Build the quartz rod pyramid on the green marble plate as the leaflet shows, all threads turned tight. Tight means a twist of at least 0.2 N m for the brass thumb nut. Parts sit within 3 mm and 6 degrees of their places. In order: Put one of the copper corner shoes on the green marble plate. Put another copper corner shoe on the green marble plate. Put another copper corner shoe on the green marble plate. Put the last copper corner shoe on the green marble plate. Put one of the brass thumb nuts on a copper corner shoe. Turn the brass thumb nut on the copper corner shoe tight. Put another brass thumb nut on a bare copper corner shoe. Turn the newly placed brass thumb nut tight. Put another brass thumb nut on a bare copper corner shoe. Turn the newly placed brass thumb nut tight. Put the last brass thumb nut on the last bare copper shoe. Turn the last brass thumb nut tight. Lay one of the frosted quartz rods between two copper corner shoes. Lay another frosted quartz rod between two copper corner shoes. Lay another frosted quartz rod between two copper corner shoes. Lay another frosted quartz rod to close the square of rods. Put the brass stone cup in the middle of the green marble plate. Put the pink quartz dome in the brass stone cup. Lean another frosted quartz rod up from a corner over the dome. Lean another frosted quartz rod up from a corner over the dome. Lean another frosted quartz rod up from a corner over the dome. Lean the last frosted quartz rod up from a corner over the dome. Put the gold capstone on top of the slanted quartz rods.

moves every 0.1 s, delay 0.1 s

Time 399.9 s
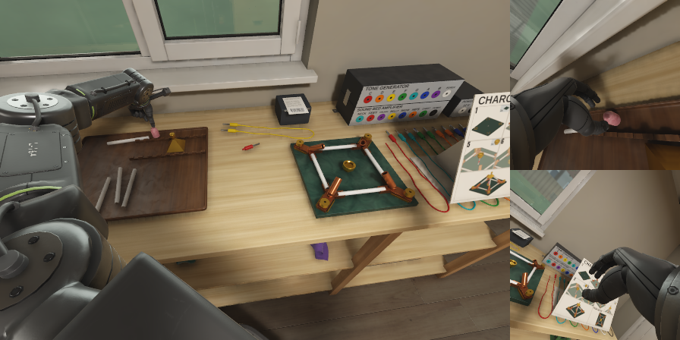C549 R624570289508577564510436576028t513519605i520559605m505560605r492534555l482533550e617557169 L408624415500600499561500421034t513484604i520437605m505437605r492466556l482467551e414562323 E532548

L501522497
L501525498
L500522499
L500517499t500497500i500503500m500503500
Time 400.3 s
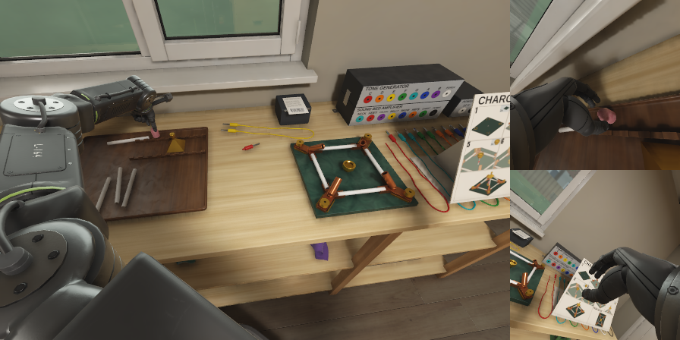C549 R624570289508577564510436576028t513519605i520559605m505560605r492534555l482533550e617557169 L408630415500600500561500421034t513484604i520437605m505437605r492466556l482467551e415563324 E532548

L500511499t500495500i500505500m500505500
L500506499m500505500
Lt500495500i500505500m500505500
Lt500496500i500505500m500505500
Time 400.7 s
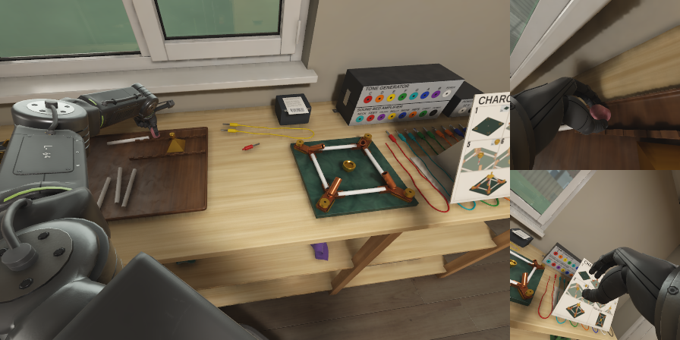C549 R624570289508577564510436576028t513519605i520559605m505560605r492534555l482533550e617557168 L408634415500600500561500421027t513481605i520441605m505441605r492466556l482467551e416565324 E532548

Lt500496500i500505500m500505500
Lt500501500i500505500m500501500
Lt500496499i500501499m500501499l500500499
Lt500491498i499502499m500503498r500500498l501500498
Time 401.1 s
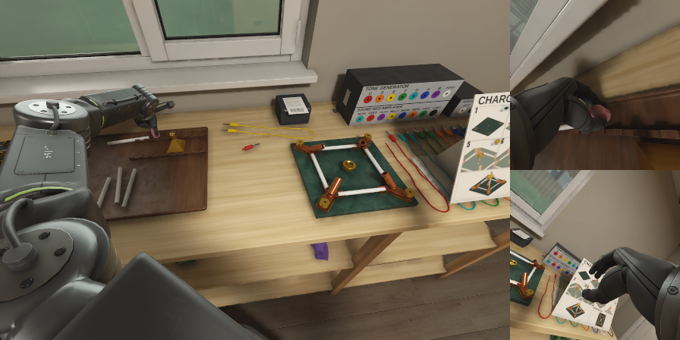C549 R624570289508577564510436576028t513519605i520559605m505560605r492534555l482533550e617557169 L408635415500600500561500421021t513479605i520446606m506445606r492466556l482467551e417565325 E532548

Lt501490498
Lt501493498r500500497l501500498
Ll500500498
Li500503499r500500498l500500498
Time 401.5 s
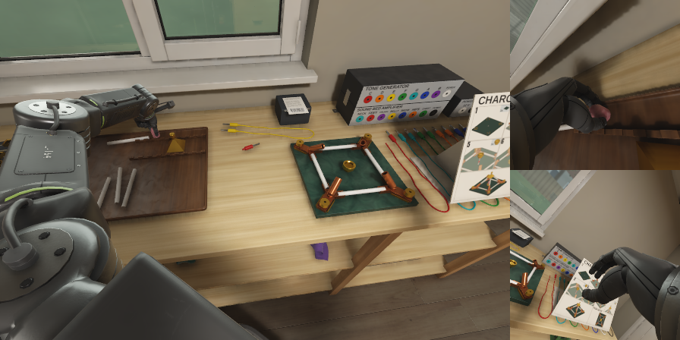C549 R624570289508577564510436576028t513519605i520559605m505560605r492534555l482533550e617557169 L408635415500600500561500421020t513478604i520445605m506445605r492466553l483467548e417565324 E532548

Lr500500498l500500498
hold
L500498499t500493499m500504499r500500498l500499498
L500492499
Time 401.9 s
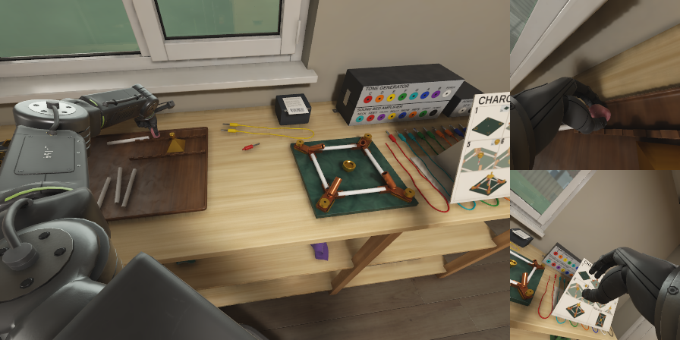C549 R624570289508577564510436576028t513519605i520559605m505560605r492534555l482533550e617557168 L408635415500600500561500421020t513478604i520445605m506445605r492467551l482467546e417565324 E532548

L502484498i499503499r499499498
L509473496500501500500l500499499
L519465493500503500500t500492498
L536462489500509500500r500499499l500499499
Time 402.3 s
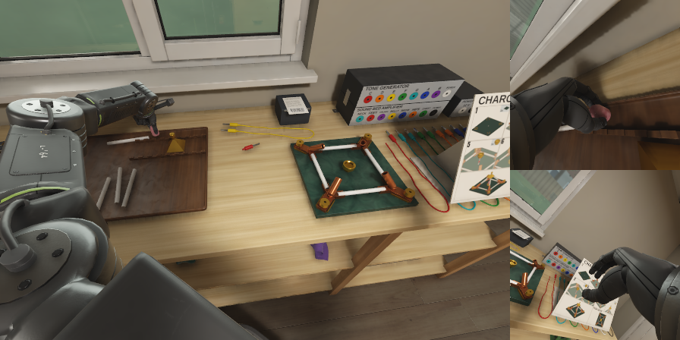C549 R624570289508577564510436576028t513519605i520559605m505560605r492534555l482533550e617557168 L410630414500600500561500420020t513478604i520445605m506445605r491466549l482466545e414563323 E532548

L551464485500514500500i500504500m499505499
L563470482500518500500t501491498i500504499r500499499l500500499
L570476480500520499500r500499499e493491495
L574482479500520499500m500505498l500500499e497493499
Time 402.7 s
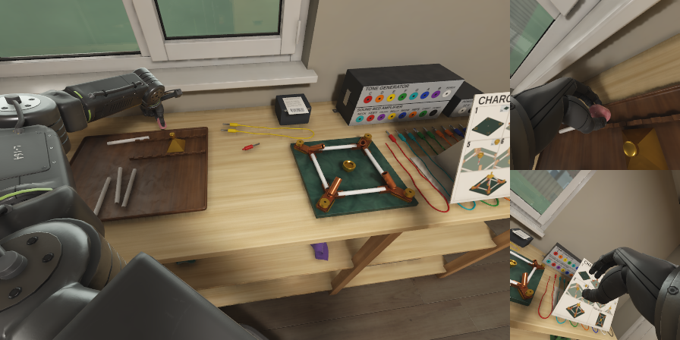C549 R624570289508577564510436576028t513519605i520559605m505560605r492534555l482533550e617557169 L422621411500600500551500414020t513478604i520445605m505445606r492465548l482465544e410560320 E532548

L575486478500521499500e502494503
L575490478500521500500e507496506
L576491478500521500500e511497509
L576493478499521499500e515497512
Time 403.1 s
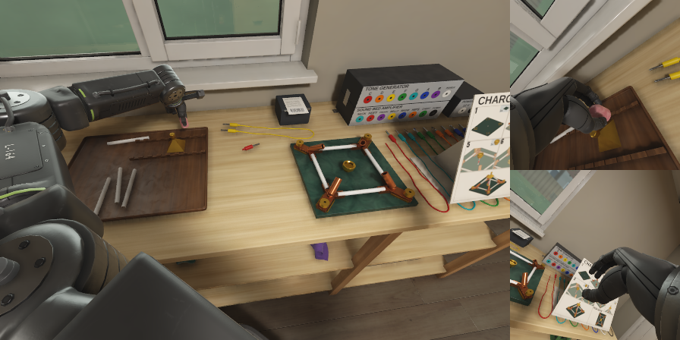C549 R624570289508577564510436576028t513519605i520559605m505560605r492534555l482533550e617557169 L445616405500600501531501405019t513478604i520446605m505445605r492464548l481465543e410558320 E532548

L576494477499520499500e519498514
L576496478499520499500e522498516
L576497478500520500500e526498518
L576498478500521500500e529498518
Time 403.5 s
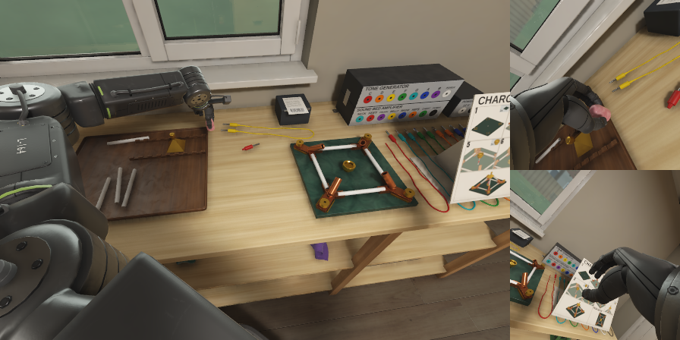C549 R624570289508577564510436576028t513519605i520559605m505560605r492534555l482533550e617557169 L468614399500600500510500401019t513478604i520446605m505445605r492464548l481465543e415558324 E532548

L575499478500521500500e532499519
L575499478500521499500e536498519
L575500478500521499500
L575501478500520499500
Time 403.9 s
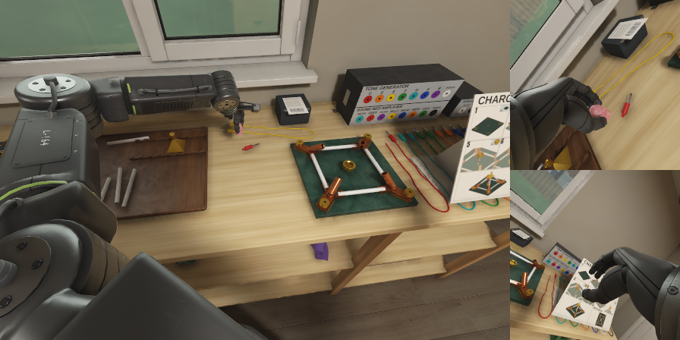C549 R624570289508577564510436576028t513519605i520559605m505560605r492534555l482533550e616557168 L491614392500600500488500401019t513478604i520446605m505445605r492464548l481465543e424557330 E532548

L575502478500520499500
L575502478500520500500
L575503478500521500500e551502514
L574504478500521500500e552501512
